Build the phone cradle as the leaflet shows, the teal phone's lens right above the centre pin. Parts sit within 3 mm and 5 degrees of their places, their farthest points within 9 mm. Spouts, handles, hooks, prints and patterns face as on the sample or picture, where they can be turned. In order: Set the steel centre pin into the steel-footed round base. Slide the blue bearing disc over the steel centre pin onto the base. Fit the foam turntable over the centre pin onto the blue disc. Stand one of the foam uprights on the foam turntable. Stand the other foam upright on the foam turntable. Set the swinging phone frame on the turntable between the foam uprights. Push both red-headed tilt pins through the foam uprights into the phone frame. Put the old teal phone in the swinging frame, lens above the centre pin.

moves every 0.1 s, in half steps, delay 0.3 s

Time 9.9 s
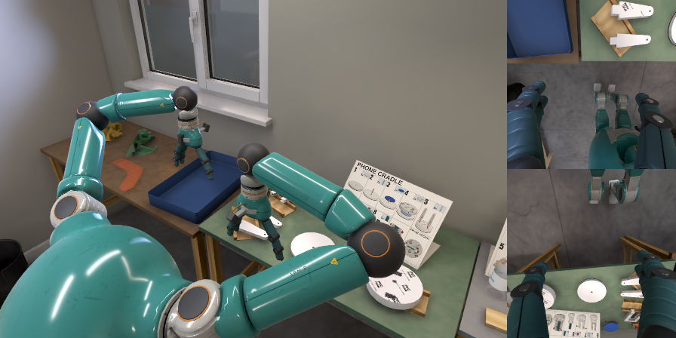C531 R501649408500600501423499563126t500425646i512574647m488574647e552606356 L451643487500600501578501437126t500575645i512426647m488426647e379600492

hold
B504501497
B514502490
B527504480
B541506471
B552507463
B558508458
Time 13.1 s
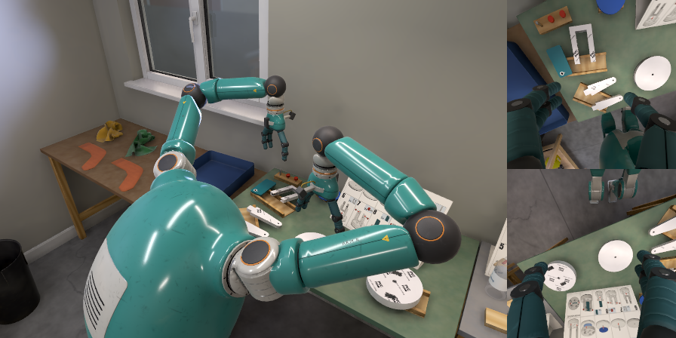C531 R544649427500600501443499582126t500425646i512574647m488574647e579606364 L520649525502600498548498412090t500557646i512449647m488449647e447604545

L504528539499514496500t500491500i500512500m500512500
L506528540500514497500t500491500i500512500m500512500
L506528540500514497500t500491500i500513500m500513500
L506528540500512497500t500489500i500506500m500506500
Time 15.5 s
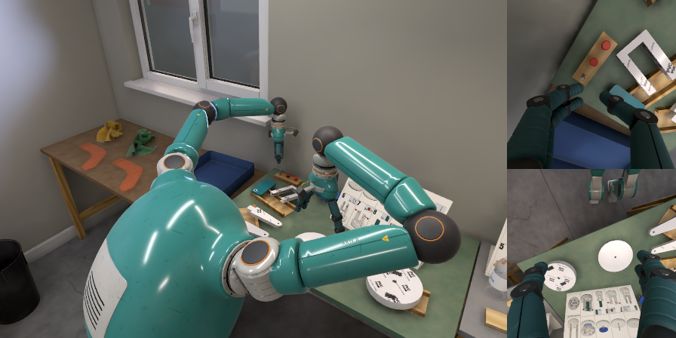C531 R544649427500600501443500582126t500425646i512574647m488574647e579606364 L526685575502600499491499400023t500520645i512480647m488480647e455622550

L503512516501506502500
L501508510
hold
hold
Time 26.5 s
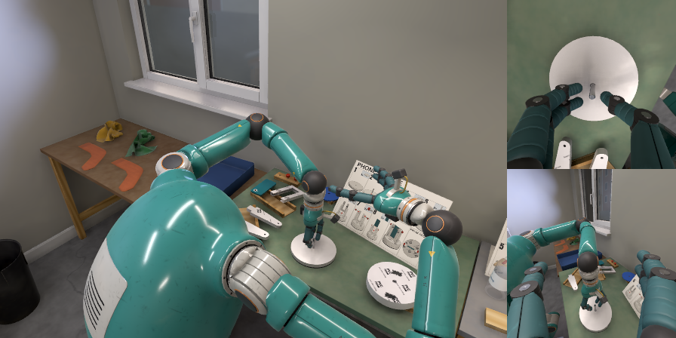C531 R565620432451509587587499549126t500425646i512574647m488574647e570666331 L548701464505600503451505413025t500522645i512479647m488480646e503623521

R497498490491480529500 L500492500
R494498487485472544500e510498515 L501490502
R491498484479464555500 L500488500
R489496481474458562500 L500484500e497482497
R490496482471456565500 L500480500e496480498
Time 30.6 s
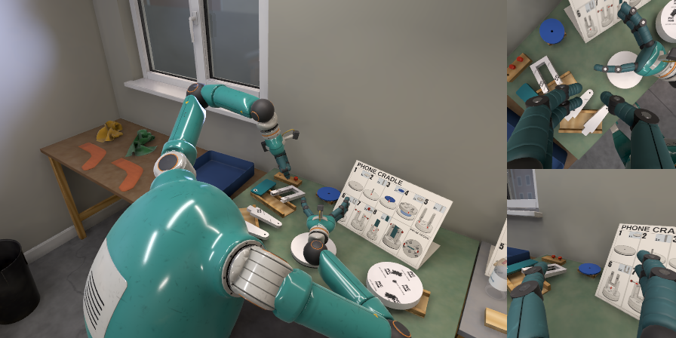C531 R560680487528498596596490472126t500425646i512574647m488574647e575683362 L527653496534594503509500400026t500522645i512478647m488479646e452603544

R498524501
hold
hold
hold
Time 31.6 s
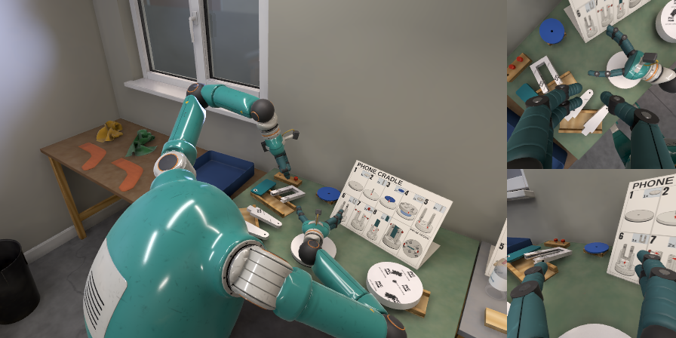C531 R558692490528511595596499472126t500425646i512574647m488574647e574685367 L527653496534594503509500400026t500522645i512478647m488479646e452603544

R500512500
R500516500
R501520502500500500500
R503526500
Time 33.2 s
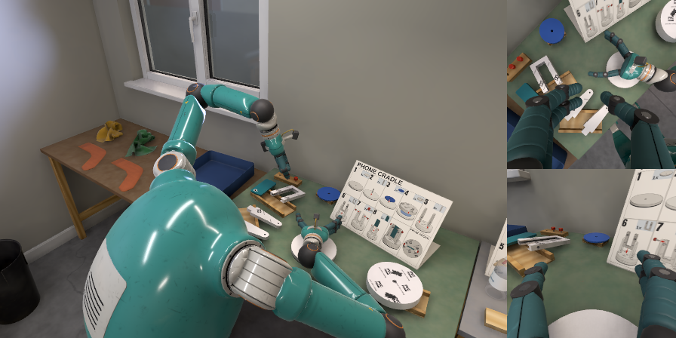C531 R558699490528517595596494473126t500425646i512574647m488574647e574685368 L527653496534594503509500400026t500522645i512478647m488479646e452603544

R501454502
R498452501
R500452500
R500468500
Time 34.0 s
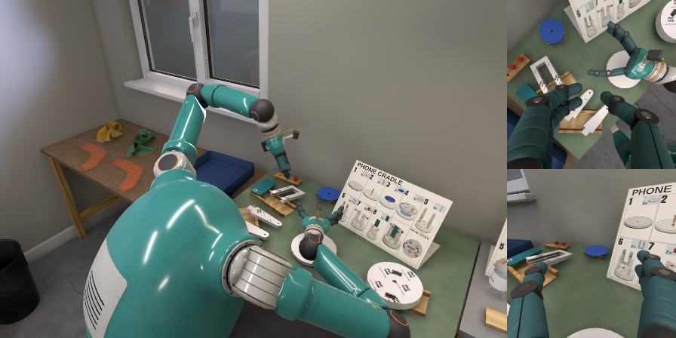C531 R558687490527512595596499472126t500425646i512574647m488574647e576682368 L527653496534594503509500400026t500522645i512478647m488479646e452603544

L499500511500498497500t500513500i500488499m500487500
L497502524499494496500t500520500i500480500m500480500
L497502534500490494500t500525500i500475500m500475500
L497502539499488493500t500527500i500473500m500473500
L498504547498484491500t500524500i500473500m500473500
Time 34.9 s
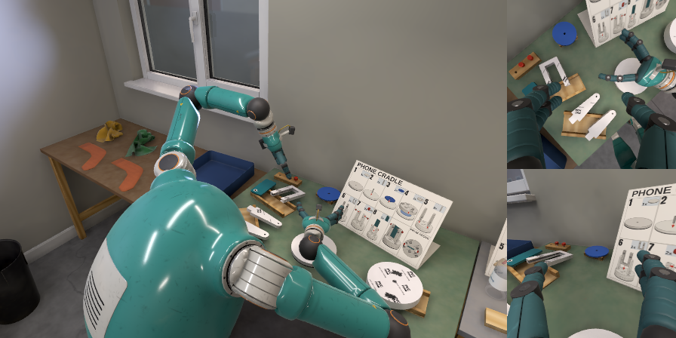C531 R558687490527512595596499472126t500425646i512574647m488574647e576682368 L527653505539592506518498402097t500558646i512443647m488443647e444606546

L514516565491468487500
L518518564490466488500t500499500e480510501
L522520560488464489500e490506501
L528522557485460492500
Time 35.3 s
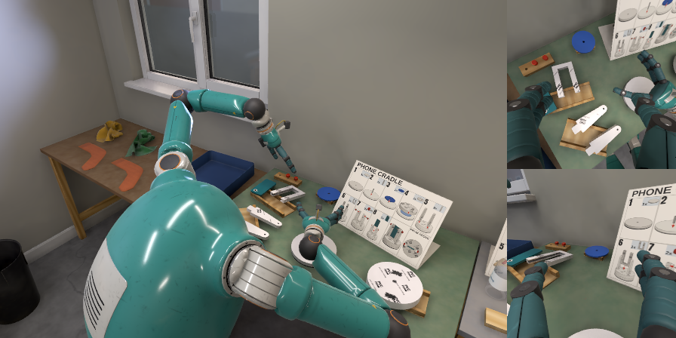C531 R558687490527512595596499472126t500425646i512574647m488574647e576682368 L528656519546588510537491407118t500569645i512434647m488434647e435611548

L533526553483458493500
L538530547480456496500
L542532540479454497500
L549532532479454503500
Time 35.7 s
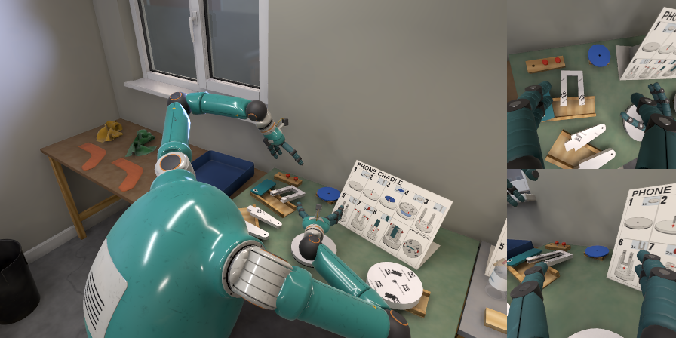C531 R558687490527512595596499472126t500425646i512574647m488574647e576683368 L533660532549586515559480422117t500568645i512434647m488433646e433613548

L553534525478454505500
L555538518478456508500
L557538514478456511500
L558536509479458515500e592506481
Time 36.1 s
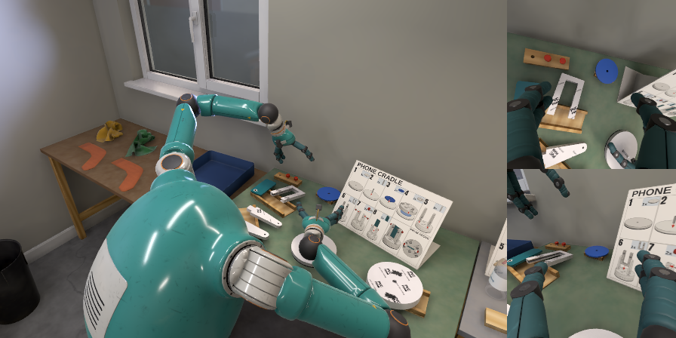C531 R558687490527512595596499472126t500425646i512574647m488574647e576683368 L542667541545588518580469450117t500568645i512434647m488433646e443615549

L559536502480460517500e597510475
L560534499482464518500e599514468
L560538496483466520500
L559534492486468520500
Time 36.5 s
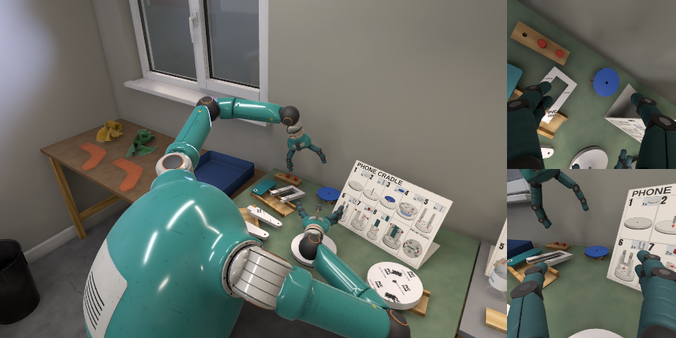C531 R558687490528512595596499472126t500425646i512574647m488574647e576682368 L553675545532594515594471484117t500568645i512434647m488433646e461617547

L555534490487472519500
L547528491489476518500
L541524489492480515500
L533518490494484511500
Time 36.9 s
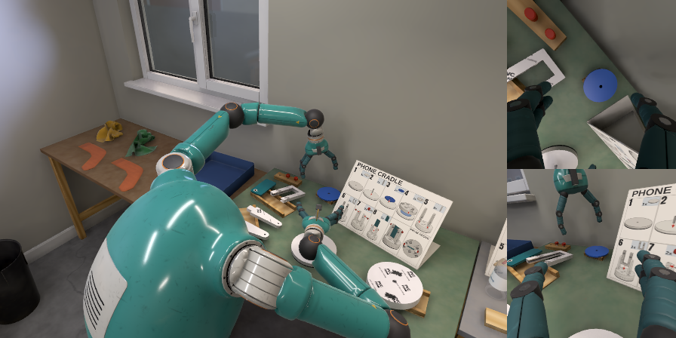C531 R558687490528512595596499472126t500425646i512574647m488574647e576682368 L566683544514599509598485512117t500568645i512434647m488433646e483621539

L525516492497488508500
L515508495498494504500
hold
L500498503500500500500
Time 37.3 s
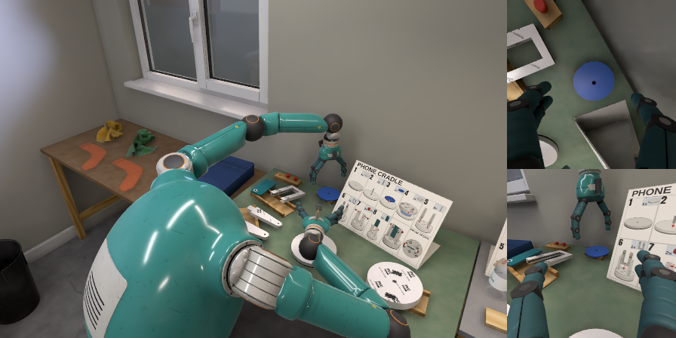C531 R558687490528512595596499472126t500425646i512574647m488574647e576682368 L574688541502600502596498528117t500568645i512434647m488433646e500628526

hold
hold
L502516499
L500534500
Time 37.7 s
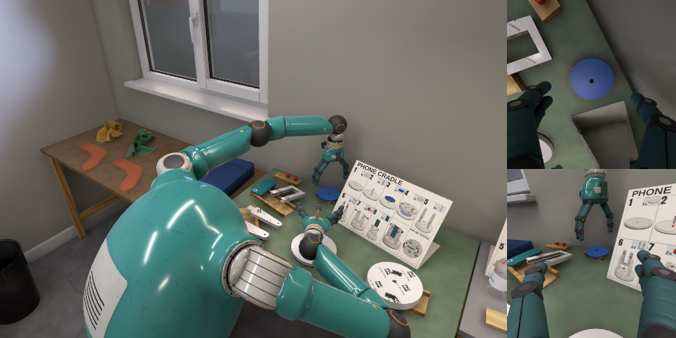C531 R558687490527512595596499472126t500425646i512574647m488574647e576682368 L576689540499600501595500531117t500568645i512434647m488433646e504630521

L500548500
L501552502
L502550499
L500544500
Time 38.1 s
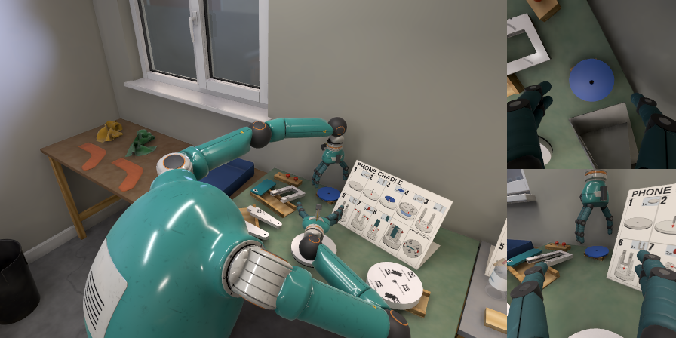C531 R558687490527512595596499472126t500425646i512574647m488574647e576682368 L576693540499600501595500531117t500568645i512434647m488433646e504632522

L500536500
L500528500
L500514500
hold
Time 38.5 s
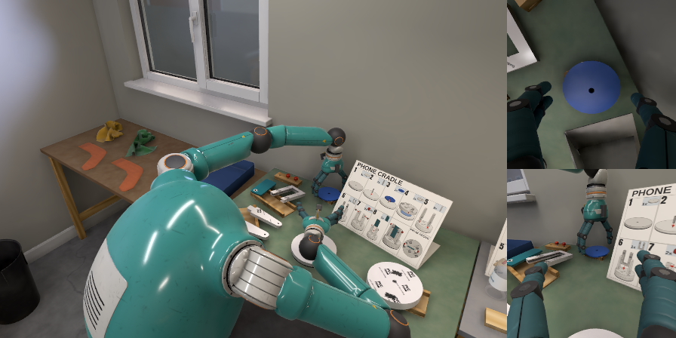C531 R558687490527512595596499472126t500425646i512574647m488574647e576682368 L576703540499600501595500531117t500568645i512434647m488433646e504637522

hold
Lt500496500i500503499m500505500
Lt500488500i500511499m500512500
Lt500488500i500511500m500512500
Lt500491500i500512500m500512500
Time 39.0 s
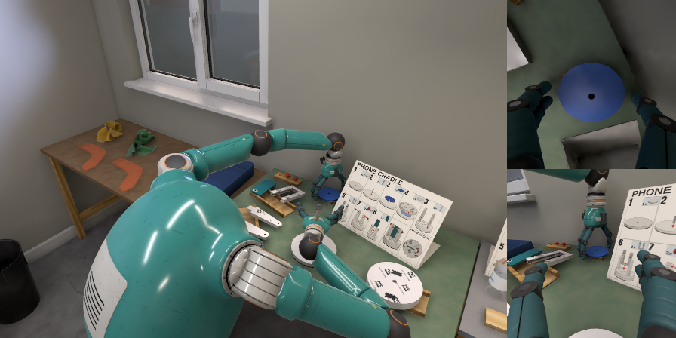C531 R558687490527512595596499472126t500425646i512574647m488574647e576682368 L576707540499600501595500531117t500568645i512434647m488434646e504639521

Lt500495500i500506500m500505500
Lt500496500i500505500m500504500
Lt500505500i500501500m500502500
Lt500502501i500504500m500505500
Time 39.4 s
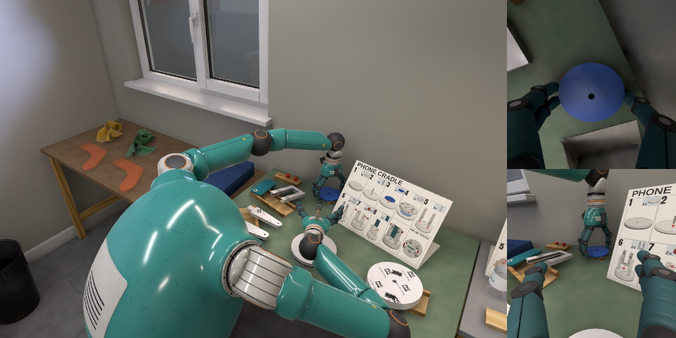C531 R558687490527512595596499472126t500425646i512574647m488574647e576682368 L576707540499600501595500531091t500555645i512447647m488447646e504639521

Lt500497502i500506501m500507501
Lt500489500i500510500m500509500
Lt500489500i500510500m500510500
hold
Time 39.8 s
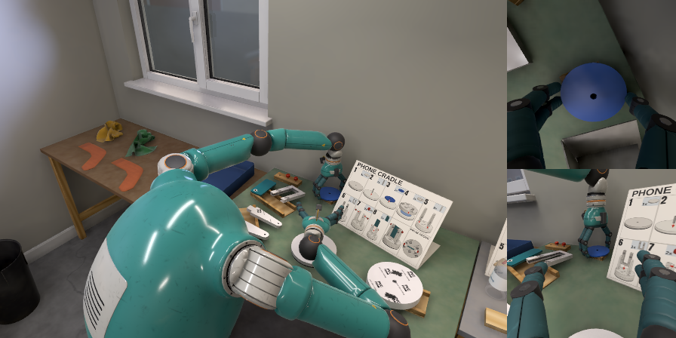C531 R558687490527512595596499472126t500425646i512574647m488574647e576682368 L576707540499600501595500531091t500558646i512449646m488450646e504639522

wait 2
R508484485 L500478500
R516466470500496500500 L496454501
R525448452500494500500e531414447 L473436502
R530438443500492500500e536374437 L446436499
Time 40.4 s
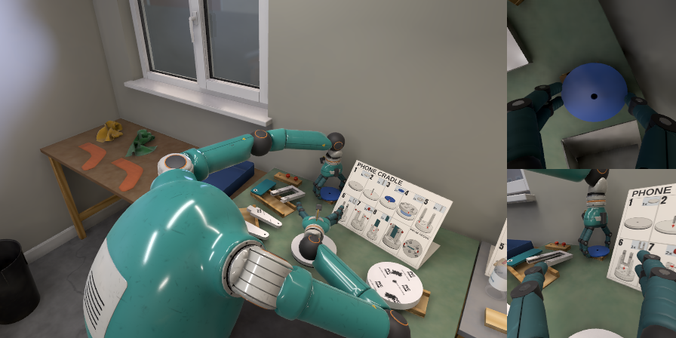C531 R558687490527512595596499473126t500425646i512574647m488574647e576682368 L576707540499600501595500531088t500557646i512452647m488452647e504639521

R532432439500490500500e522362428 L426446487
R532430436500490500500e502372416 L414460471
R534428429501490502500e480380406 L414468450
R537424426503488500500e461384399 L423472429
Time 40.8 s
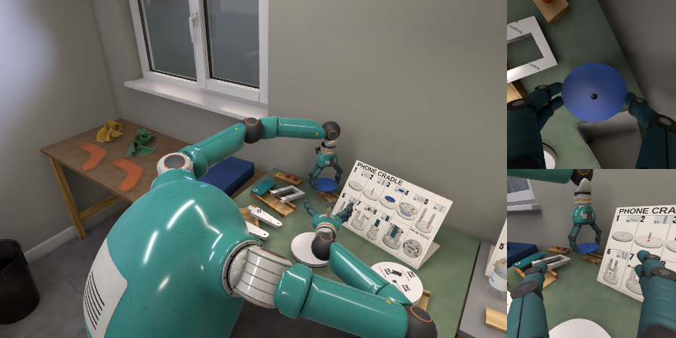C531 R563676479523512597597499477126t500425646i512574647m488574647e582666358 L569694540500600502595500531088t500557646i512452647m488452647e497631529

R534426429502488499500 L439480418
R530432434500488500500 L458488415e481472503
R527444442501490502500 L471494420e499482496
R522460458501492502500 L483496441e502490496
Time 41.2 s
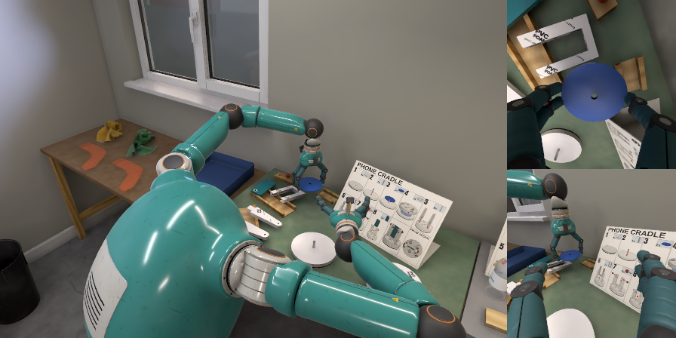C531 R570660464515511598599499485126t500425646i512574647m488574647e578639338 L552688528501600502595499531088t500557646i512452647m488452647e480622541

R513474473 L492500460
R511478480502498499500 L497500469
R510480481502496499500 L497500469
R509480479 L496500471
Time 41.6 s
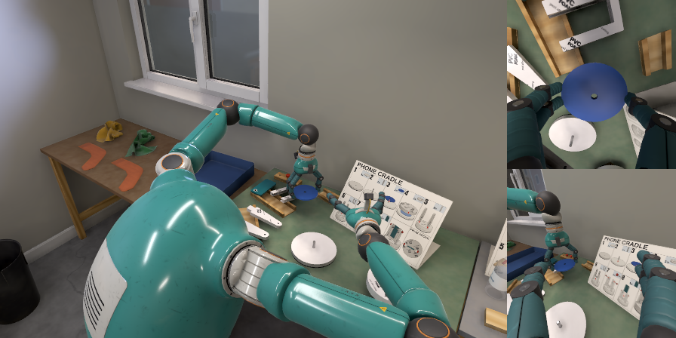C531 R575649453508511599600500492126t500425646i512574647m488574647e567626324 L546686513500600501595499531088t500557646i512452647m488452647e477618541

R509480479501496502500 L496500471
R509478479501494502500 L495500470
R514470467501492502500e461436497 L498502454
R519454449500490500500e437398507 L500504429
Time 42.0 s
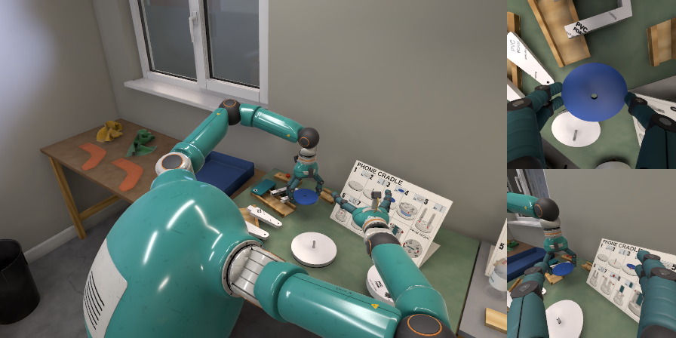C531 R577645449506511599600499494126t500425646i512574647m488574647e562620320 L546686507500600501595500531088t500557646i512452647m488452647e479617539

R520442435500484500500 L500506408
R525432425501480502500 L502508398
R529430417501478502500 L506512394
R526430411501476502500 L512512400
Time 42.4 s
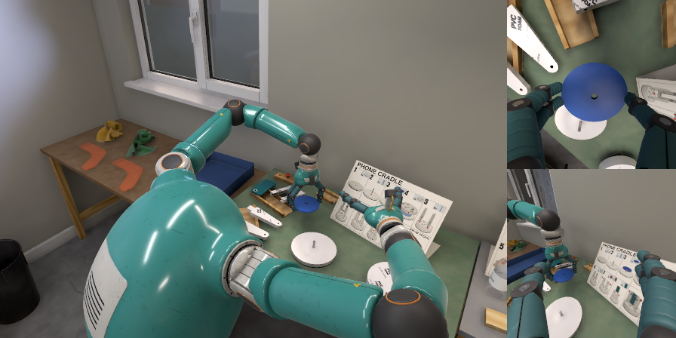C531 R580637440500510599600499501126t500425646i512574647m488574647e552605320 L545687494500600501595499531088t500557646i512452647m488452647e483616537

R521436411501470502500 L514512412e551496446
R511450411503462500500 L512516429e540500455
R499472419503456500500 L510522447
R487502445504460502500 L506526471
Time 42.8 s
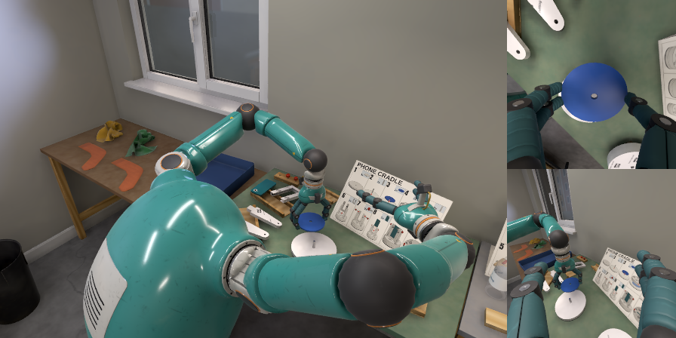C531 R585622422483510598598499517126t500425646i512574647m488574647e540590324 L547690473500600501595499531088t500557646i512452647m488452647e495616527

R481520474504468502500e536528498 L502526490
R486516493 L500516500
hold
R497500500
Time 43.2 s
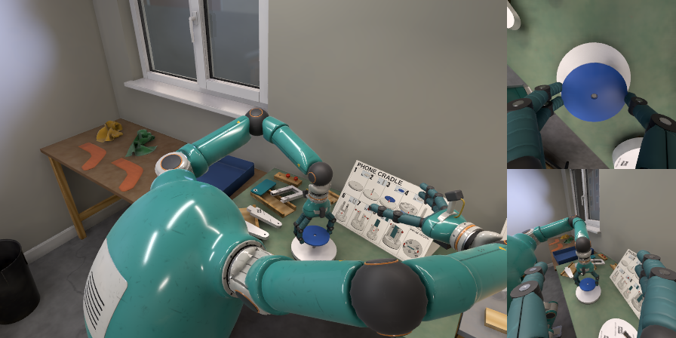C531 R584618408456509589589499545126t500425646i512574647m488574647e544594323 L549694463500600501595499531088t500557646i512452647m488452647e503618519

R500500500500498500500
hold
hold
L500506500
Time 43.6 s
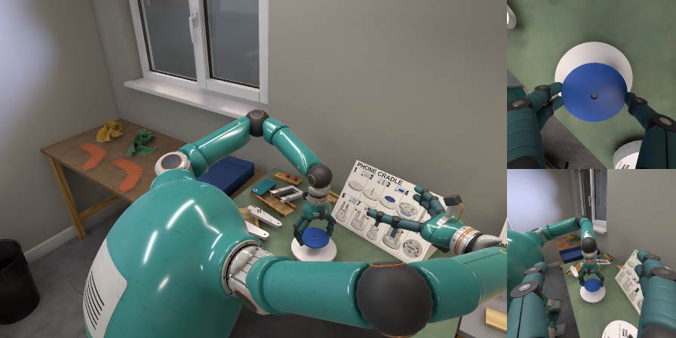C531 R582620407452508587587499549126t500425646i512574647m488574647e547595324 L549696463500600501595499531088t500557646i512452647m488452647e503619519

L500512500
R500500500 L500514500
L501512502501500502500
L500510500
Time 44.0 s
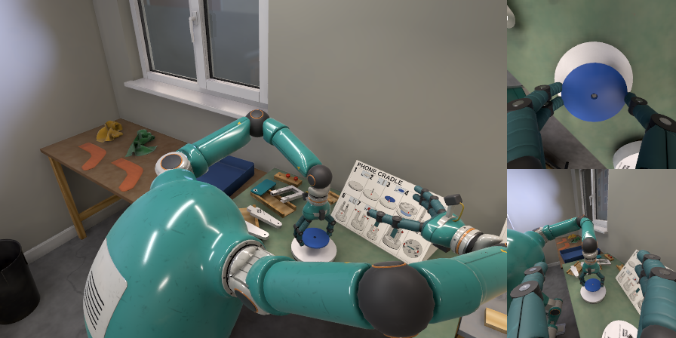C531 R582619407451509587587499549126t500425646i512574647m488574647e547596324 L549697463500600501595499531088t500557646i512452647m488452647e503619519

L500508500
L500508500
L500510500
hold
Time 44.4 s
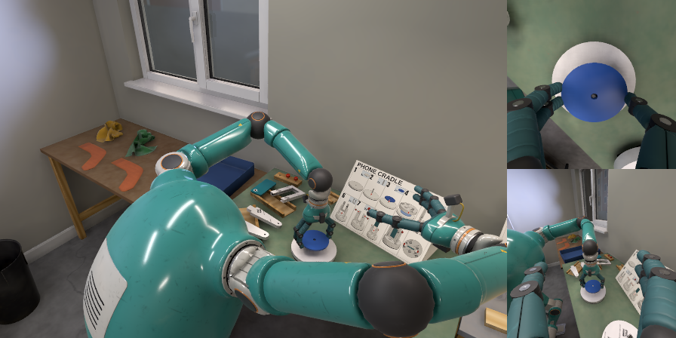C531 R582620407451509587587499549126t500425646i512574647m488574647e547596324 L549699463500600501595500531088t500557646i512452647m488452647e504621518

hold
L500504500t500491501i500507500m500508500
L500500500m500507500
L500496500
L500494500t500492501i500506500
Lm500506500
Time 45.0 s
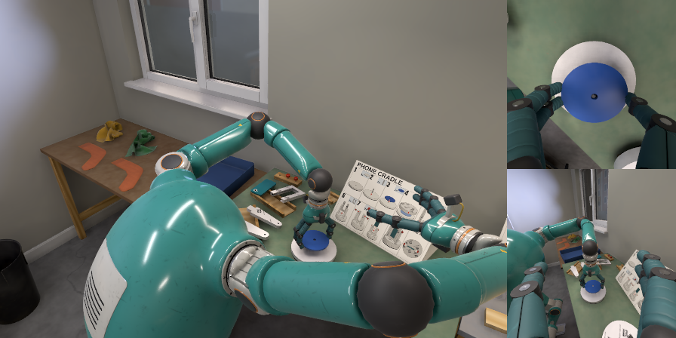C531 R582619407451509587587499549126t500425646i512574647m488574647e547596324 L549699463500600501595500531088t500557645i512452647m488452647e504621518

Lt500492501i500505500
Lt500493501m500505500
hold
Lt500492501
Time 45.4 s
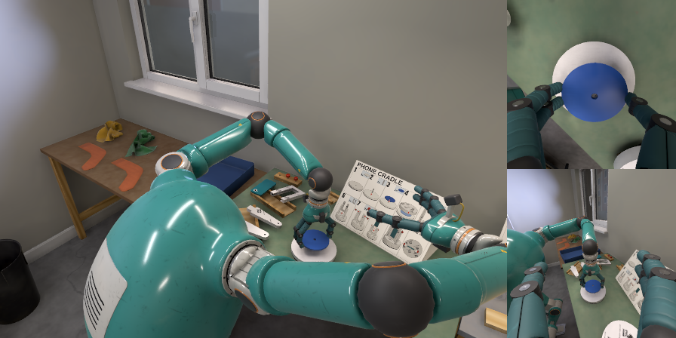C531 R582619407451509587587499549126t500425646i512574647m488574647e547596324 L549699463500600501595500531088t500558646i512452647m488452647e504621518

L500502500499500498500t500491501m500506500
L501504502
L500506503i500506500
L500506500
L500508500
L500510500
L498508501500500500500
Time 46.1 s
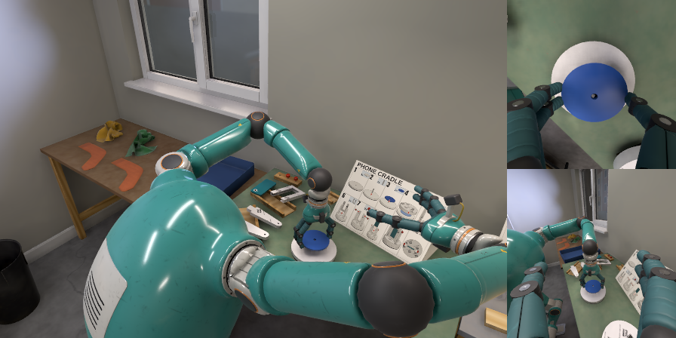C531 R582619407451509587587499549126t500425646i512574647m488574647e547596324 L549699463500600501595499530088t500557646i512452647m488452647e504621519

hold
hold
L500504500
L500498500500500500500
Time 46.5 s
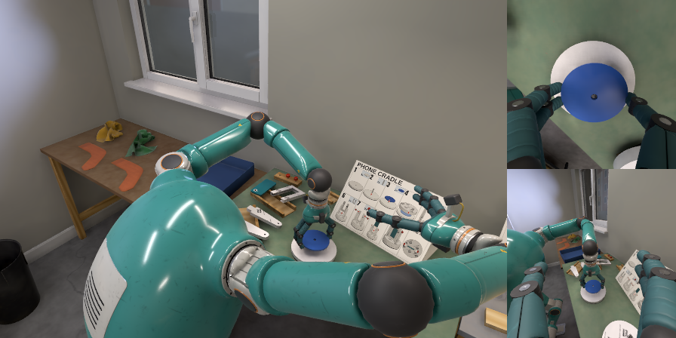C531 R582619407451509587587499549126t500425646i512574647m488574647e547596324 L549699463501600501595499530088t500557646i512452646m488452646e504621519

L500496500
L500494500
L500494500
hold
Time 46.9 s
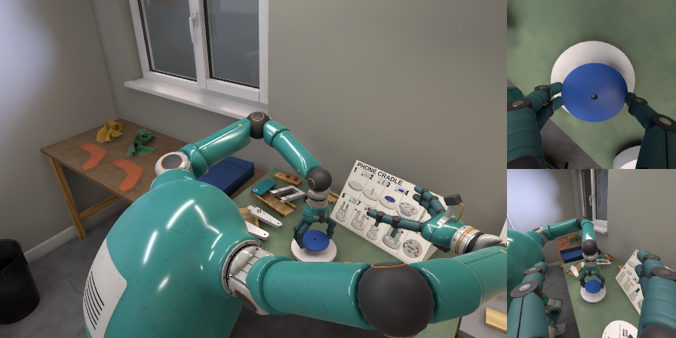C531 R582620407451509587587499549126t500425646i512574647m488574647e547596324 L549699463501600501595499530088t500557646i512452646m488452646e504621519

hold
L500498500
L497498500
hold
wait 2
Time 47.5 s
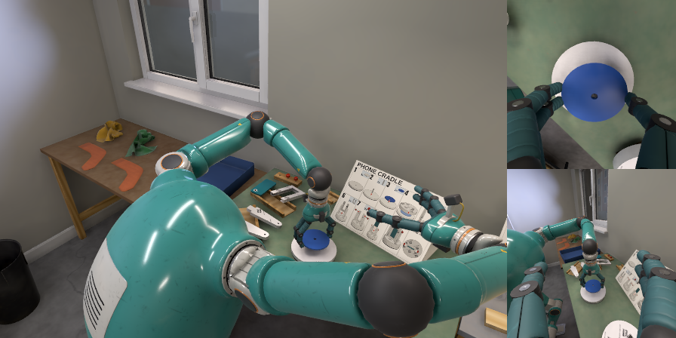C531 R582619407451509587587499549126t500425646i512574647m488574647e547596324 L549698463501600501595499530088t500557646i512452646m488452646e504621519

L500502497
L499506496
L499508498
L500508500
L500506500
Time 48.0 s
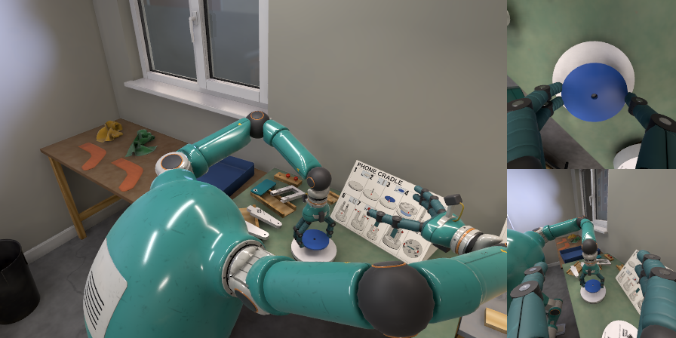C531 R582619407451509587587499549126t500425646i512574647m488574647e547596324 L549698463501600501595499530088t500557646i512452646m488452646e503620519

L500506500
hold
L500502500
hold
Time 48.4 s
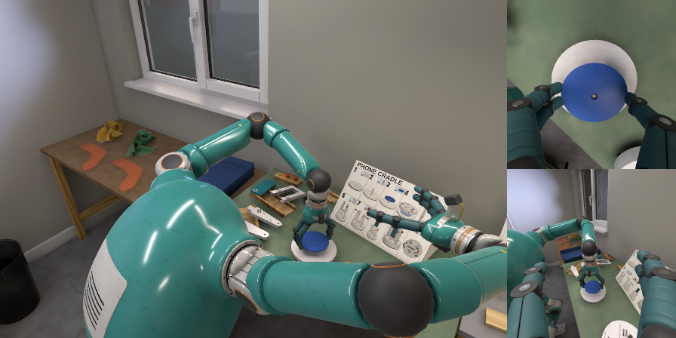C531 R582619407451509587587499549126t500425646i512574647m488574647e547596324 L549700463501600501595499530088t500557646i512452646m488452646e504621519

hold
L501512502
L501524502
L501524502
L501518502
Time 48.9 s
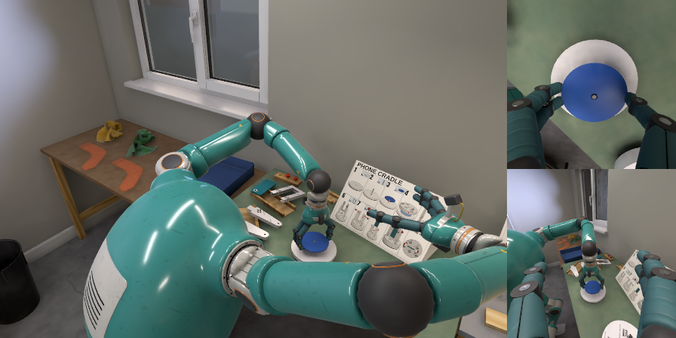C531 R582619407451509587587499549126t500425646i512574647m488574647e547596324 L549701463501600501595499530088t500557646i512452646m488452646e504622519

L500510500
L500504500
hold
hold
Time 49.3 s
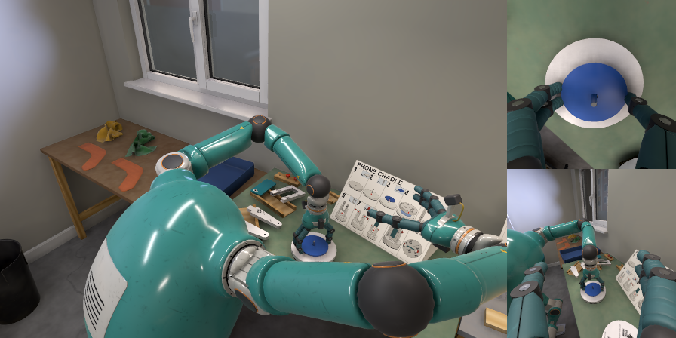C531 R582619407451509587587499549126t500425646i512574647m488574647e547596324 L549705463501600500595499530088t500557646i512451646m488452646e505624519

Lt500496500i500503500m500503500
Lt500499500i500500501m500500501
Lt500501500i500498500m500498500
Lt500503500i500497500m500497500
Lt500504500i500496500m500496500
Lt500504500i500492500m500492500
Lt500499500i500492500m500491500
Lt500497500i500493500m500492500
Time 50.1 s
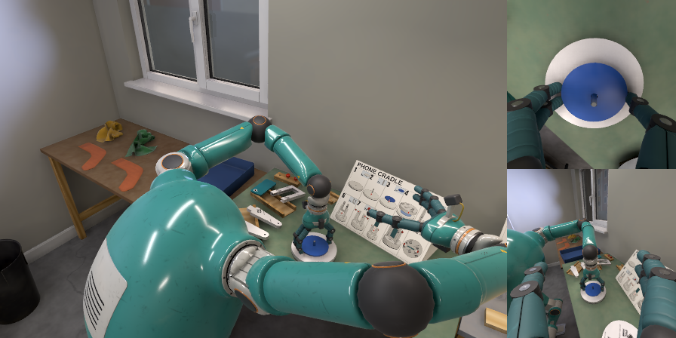C531 R582620407451509587587499549126t500425646i512574647m488574647e547596324 L549705463501600500595499530092t500559646i512450646m488450646e505625519

Li500495500
Lt500498500i500497500
hold
hold
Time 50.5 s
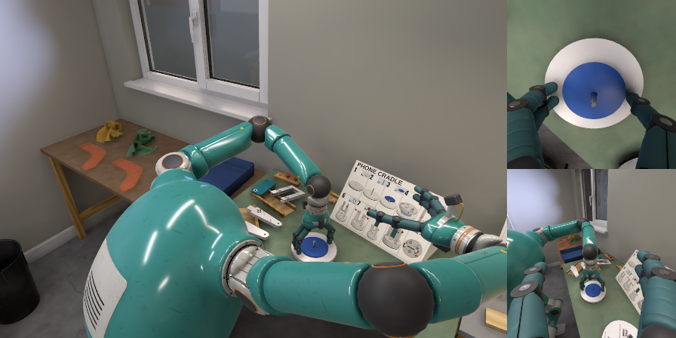C531 R582620407451509587587499549126t500425646i512574647m488574647e547596324 L549705463501600500595499530100t500560646i512443646m488442647e505625519

Li500501500m500501500
hold
Lm500502500
R492504494502498493500 L498500501t500499500m500501500
R476514481504494478500 L498494501t500490501i500508501m500508501
R461528470509486458500 L500486500t500481500i500515501m500515501
R453544461513478441500 L500478500t500481500i500516501m500515501
R453556461516468433500 L500476500t500508499i500495499m500495499
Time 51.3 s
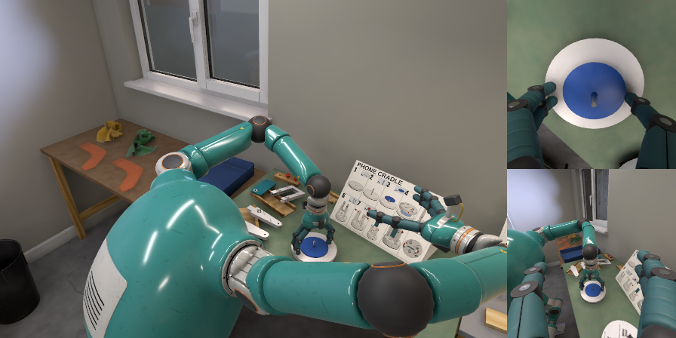C531 R582620407451509587587497550126t500425646i512574647m488574647e547595324 L549705463501600500595499530100t500558646i512441646m488441646e505625519

R457564468518462426500 L500474500i500490499m500490499
R465570478520456425500 L500470500
R473570484521450426500 L500468500
R482570492521446429500 L501466502
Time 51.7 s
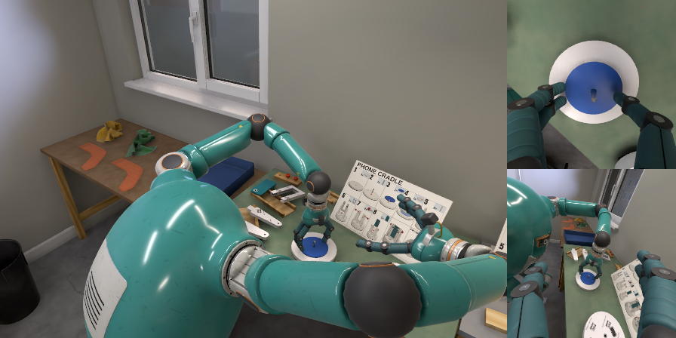C531 R573629399444522580570460559126t500425646i512574647m488574647e542594321 L549701463501600501595499531073t500543646i512454647m488453647e504622519

R490568501521444432500 L501462502
R499566508519442436500 L501460502e493470495
R509566513520440438500 L501462502502498499500e493472495
R516562518520438441500 L501464502
